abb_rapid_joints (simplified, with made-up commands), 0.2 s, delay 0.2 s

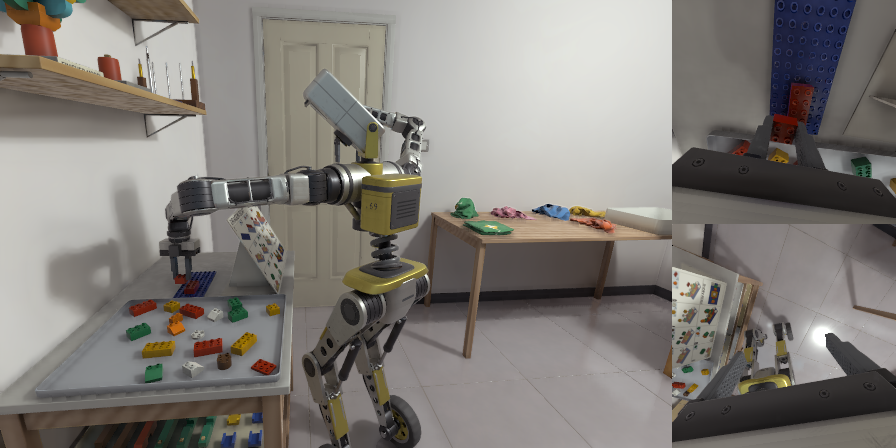R joints 148 46 -112 103 -47 103 -125, 345 -205 429, 0 0 -100, 0 -100 0, 110. L joints 86 80 -104 89 -92 75 -31, 383 500 67, -5 5 -100, -64 -76 0, 30. Torso joints 382. Base. Camera -688 777 503, 72 -64 -25, -66 -75 1
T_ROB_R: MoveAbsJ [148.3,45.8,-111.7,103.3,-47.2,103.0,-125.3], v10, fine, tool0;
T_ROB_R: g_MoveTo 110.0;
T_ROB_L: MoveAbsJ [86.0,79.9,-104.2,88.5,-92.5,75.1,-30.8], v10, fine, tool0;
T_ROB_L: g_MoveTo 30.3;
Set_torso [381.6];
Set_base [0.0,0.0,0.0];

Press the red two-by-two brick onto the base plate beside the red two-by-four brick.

T_ROB_L: MoveAbsJ [85.8,68.6,-105.2,84.8,-91.5,74.7,-16.0], v300, fine, tool0;
T_ROB_L: g_MoveTo 0.0;
